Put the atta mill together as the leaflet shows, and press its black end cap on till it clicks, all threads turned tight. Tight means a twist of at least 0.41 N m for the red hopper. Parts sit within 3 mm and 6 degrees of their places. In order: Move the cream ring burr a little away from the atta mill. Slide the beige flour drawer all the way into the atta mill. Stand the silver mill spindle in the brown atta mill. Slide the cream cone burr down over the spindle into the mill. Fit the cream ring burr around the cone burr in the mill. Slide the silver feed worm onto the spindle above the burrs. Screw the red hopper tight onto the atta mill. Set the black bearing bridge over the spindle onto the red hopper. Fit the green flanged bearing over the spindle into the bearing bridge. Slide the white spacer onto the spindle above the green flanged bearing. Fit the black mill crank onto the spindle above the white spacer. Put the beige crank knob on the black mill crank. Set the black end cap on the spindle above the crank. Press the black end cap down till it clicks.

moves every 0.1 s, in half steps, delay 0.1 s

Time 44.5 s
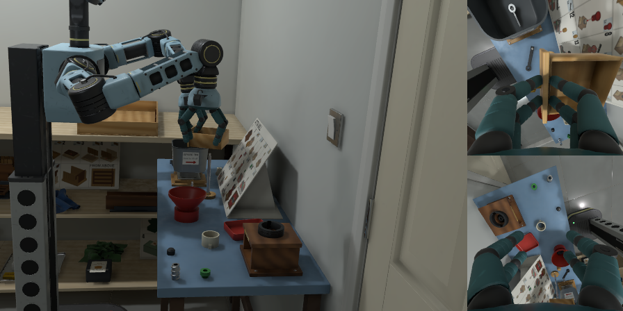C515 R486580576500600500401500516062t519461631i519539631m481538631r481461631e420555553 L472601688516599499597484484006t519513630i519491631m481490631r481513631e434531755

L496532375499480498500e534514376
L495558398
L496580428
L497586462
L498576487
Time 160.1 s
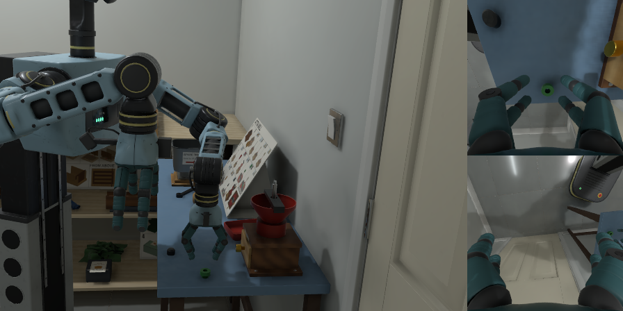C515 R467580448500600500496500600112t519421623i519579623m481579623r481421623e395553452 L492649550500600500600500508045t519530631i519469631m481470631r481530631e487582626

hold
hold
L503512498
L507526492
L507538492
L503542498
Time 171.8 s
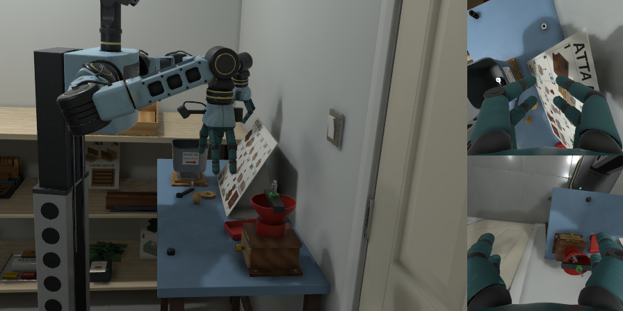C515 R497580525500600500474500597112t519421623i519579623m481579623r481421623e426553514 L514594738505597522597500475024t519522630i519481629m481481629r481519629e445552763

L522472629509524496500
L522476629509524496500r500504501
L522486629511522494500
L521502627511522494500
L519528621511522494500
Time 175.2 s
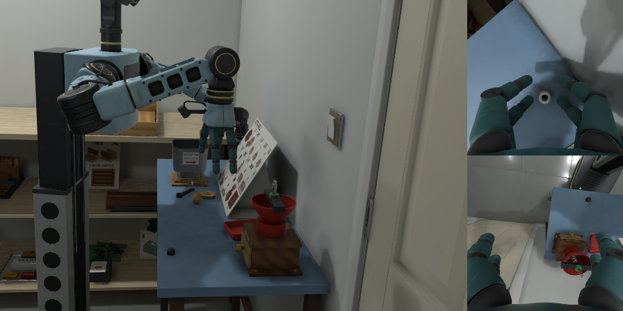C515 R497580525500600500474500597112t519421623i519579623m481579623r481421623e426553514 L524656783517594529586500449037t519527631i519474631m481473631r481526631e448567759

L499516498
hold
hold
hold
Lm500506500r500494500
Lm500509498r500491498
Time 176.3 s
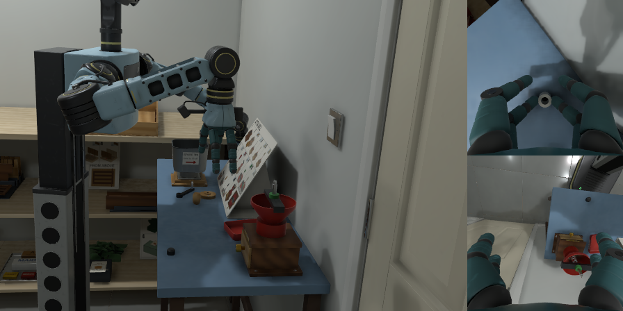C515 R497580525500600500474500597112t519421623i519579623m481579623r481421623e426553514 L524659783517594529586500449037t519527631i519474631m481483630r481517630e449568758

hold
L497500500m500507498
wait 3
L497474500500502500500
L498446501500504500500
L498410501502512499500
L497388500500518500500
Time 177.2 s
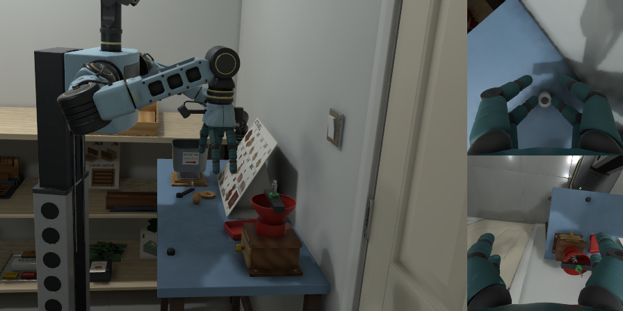C515 R497580525500600500474500597112t519421623i519579623m481579623r481421623e426553514 L524653783518594529585500448037t519527631i519474631m481483630r481516630e446564761

L497374500500522500500
L497366500500522500500
L497364500500524500500
L499364498498524501500
L500366490498524501500
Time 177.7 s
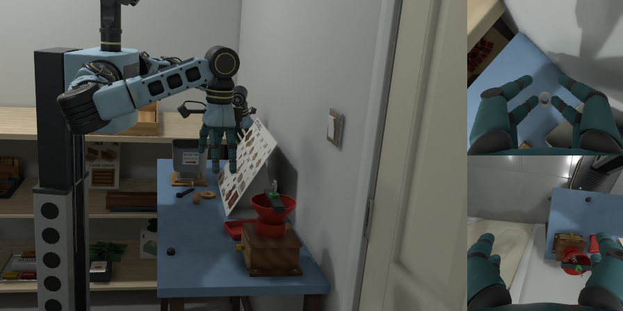C515 R497580525500600500474500597112t519421623i519579623m481579623r481421623e426553514 L524625783523594526576500434037t519527631i519474631m481483630r481516630e436555766

L500368477500524500500
L500374457500524500500
L501384439500524500500
L503402415498524501500
L504420396498524501500
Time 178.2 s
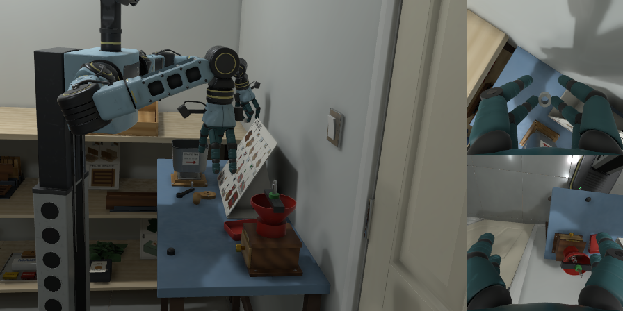C515 R497580525500600500474500597112t519421623i519579623m481579623r481421623e426553514 L524598775527594522562500422037t519527631i519474631m481483630r481516630e433551767

L505444381498524501500
L506462372500524500500
Re504500499 L507478367500524500500e539498488
L508488366500524500500e548500487
L506496365498524501500e552500483
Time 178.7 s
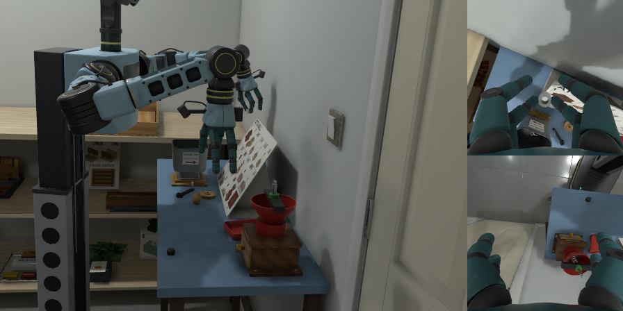C515 R497580525500600500474500597112t519421623i519579623m481579623r481421623e426553514 L526588749531594517547500412037t519527631i519474631m481483630r481516630e439550765

L506498365498526501500e557502476
L506498365498526501500e562502473
L507496367498524501500
L507498367497524500500
L504498366500524500500
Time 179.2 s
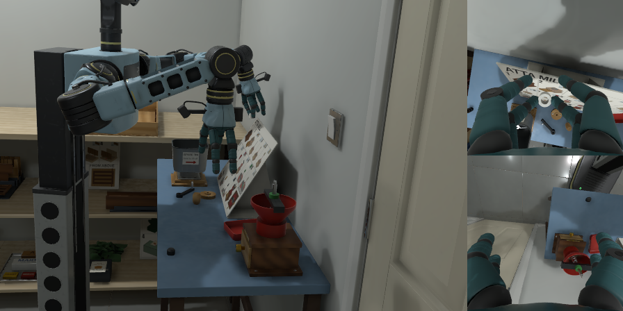C515 R497580525500600500474500597112t519421623i519579623m481579623r481421623e426553514 L529587719533594511530501405037t519527631i519474631m481483630r481516630e453551759

L504498366499524498500
L505498368499524498500
L505498368497524500500
L505498368498524501500
L505498368500524500500
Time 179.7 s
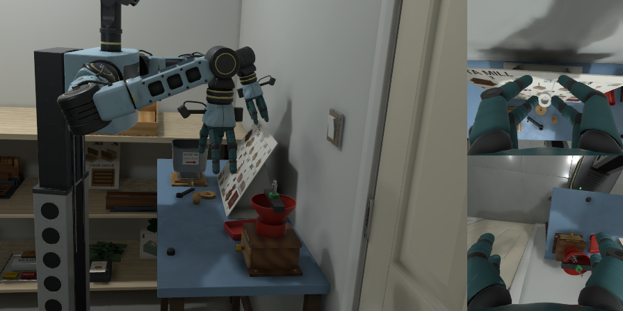C515 R497580525500600500474500597112t519421623i519579623m481579623r481421623e426553514 L530587689534594505512501401037t519527631i519474631m481483630r481516630e469552745

L505498368499524498500e562492416
L505498368499526498500
L505498368497526500500
L505500368497524500500
L505504371499524498500
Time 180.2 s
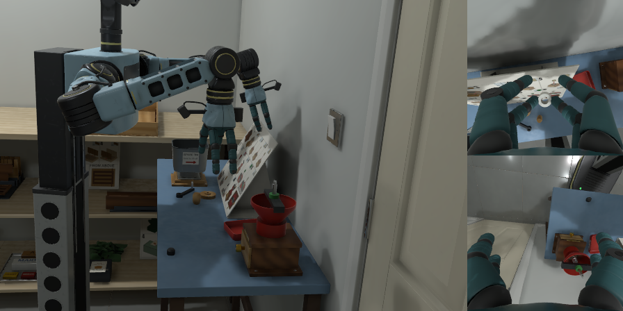C515 R497580525500600500474500597112t519421623i519579623m481579623r481421623e426553514 L533587659534594498494501400037t519527631i519474631m481483630r481516630e482550725

L505514374499524498500
L505524384499524498500
L504540419499520498500
L501552459499516498500
L500542490
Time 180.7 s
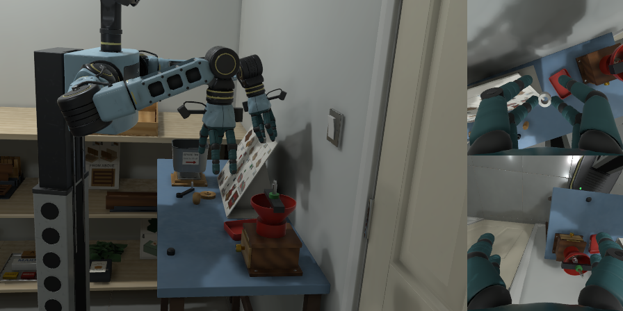C515 R497581525500600500474500597112t519421623i519579623m481579623r481421623e426553514 L534592634533594494477501403037t519527631i519474631m481483630r481516630e486552708

hold
hold
hold
hold
L497500502
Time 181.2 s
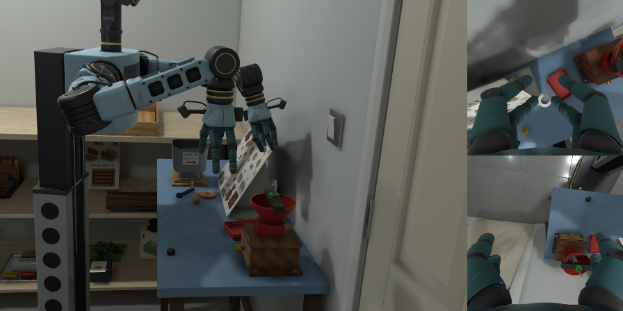C515 R497580525500600500474500597112t519421623i519579623m481579623r481421623e426553514 L534596633533594492474501403037t519527631i519474631m481483630r481516630e486554708

hold
B502498495
B509495481
B518490463
B525487449
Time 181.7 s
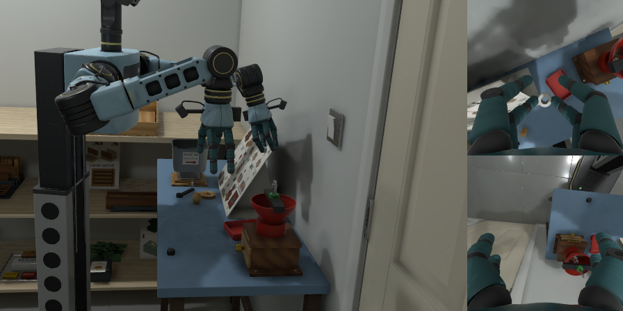C515 R494580521501600500478500598112t519421623i519579623m481579623r481421623e423553511 L535596628533594490471500404037t519527631i519474631m481483630r481516630e493554701

B527485444
B525486448
B519489460
B511494478
hold
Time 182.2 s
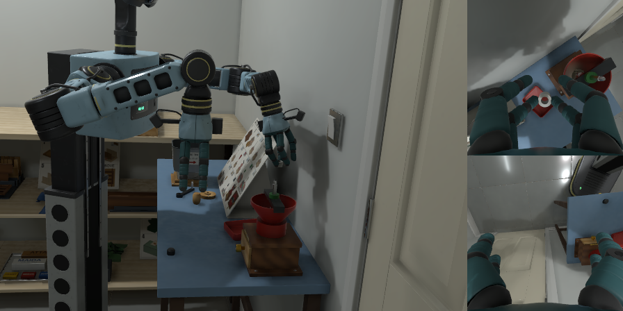C515 R484581495500600501496499600112t519421623i519579623m481579623r481421623e412553501 L544597593531594485454501411037t519527631i519474631m481483630r481516630e512554678

hold
hold
hold
hold
hold
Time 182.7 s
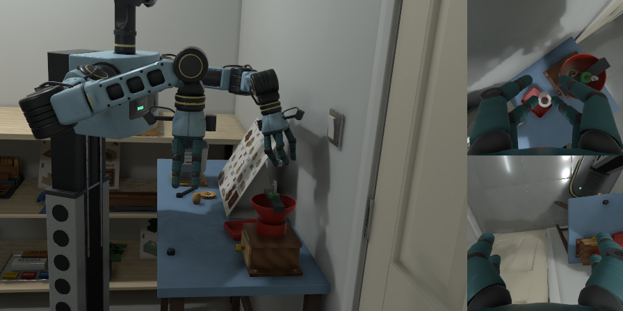C515 R484580497500600500496500600112t519421623i519579623m481579623r481421623e412553501 L543596595531594485454501411037t519527631i519474631m481483630r481516630e512554678

hold
hold
hold
hold
hold
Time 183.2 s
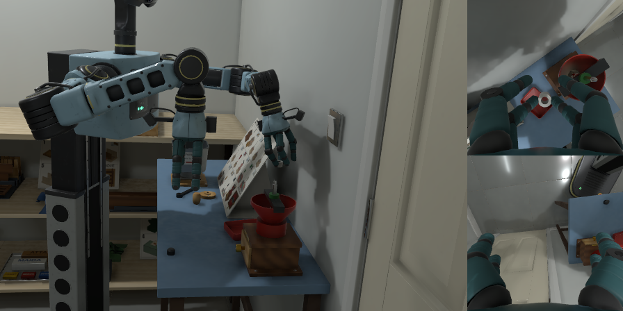C515 R483580497500600500496500600112t519421623i519579623m481579623r481421623e412553501 L543596594531594485454501411037t519527631i519474631m481483630r481516630e512554678

L493494475500506500500
L489486448500514500500
L484480419500522500500
L479478403500526500500
L477480397499528498500
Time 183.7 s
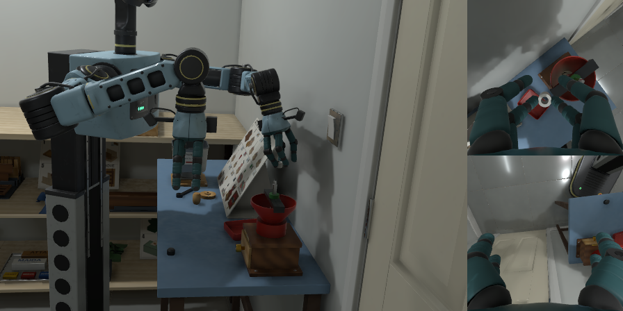C515 R484580496500600500496500600112t519421623i519579623m481579623r481421623e412553501 L542594584529594483446501416037t519527631i519474631m481483630r481516630e510552666

L479488403499526498500
L485510434497520500500
L492530466497514500500
L496530491
L498516501
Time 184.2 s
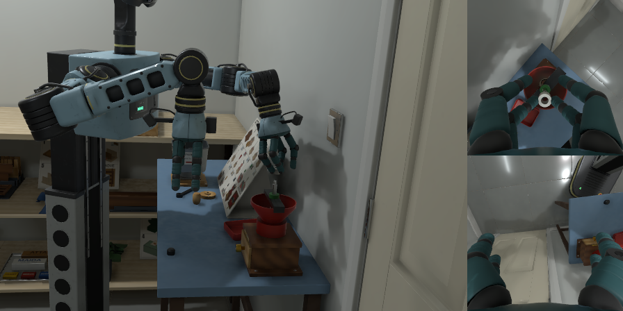C515 R483581496500600500496500600112t519421623i519579623m481579623r481421623e412553501 L539596568526594478434501425037t519527631i519474631m481483630r481516630e506552655

hold
hold
hold
hold
hold
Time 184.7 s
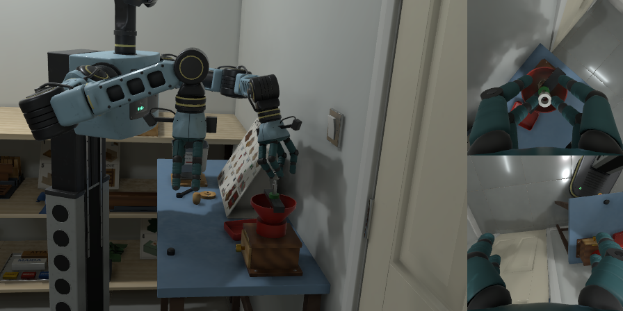C515 R483580496500600500496500600112t519421623i519579623m481579623r481421623e412553501 L539597568526594477433500426037t519527631i519474631m481483630r481516630e506552655

L499498508
hold
hold
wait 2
L498504504502500499500
L498508504503500498500
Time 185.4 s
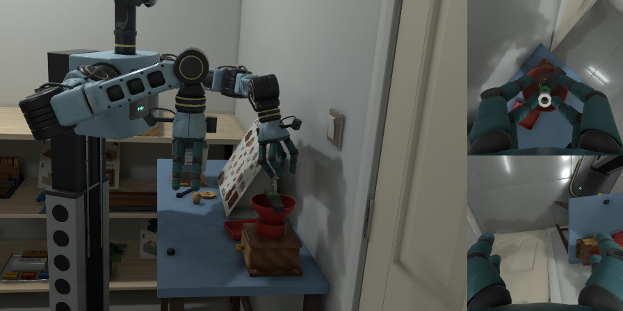C515 R484580496500600500496500600112t519421623i519579623m481579623r481421623e412553501 L539597568526594477433500426037t519527631i519474631m481483630r481516630e506553655

L498516504
L500520503
L498522504
L498524504
L497526502
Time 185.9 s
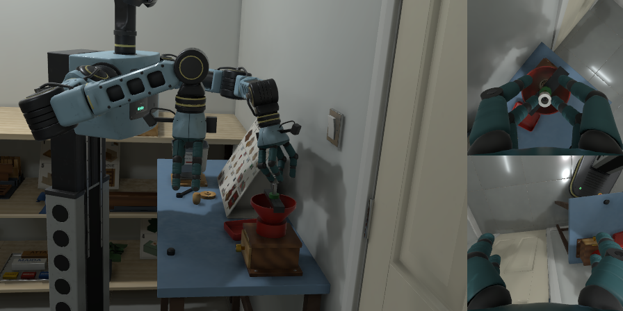C515 R484580496500600500496500600112t519421623i519579623m481579623r481421623e412553501 L539601568527594479433502426037t519527631i519474631m481483630r481516630e506554655

L497528502
L497526502
L498522504
L500518503
L500512503
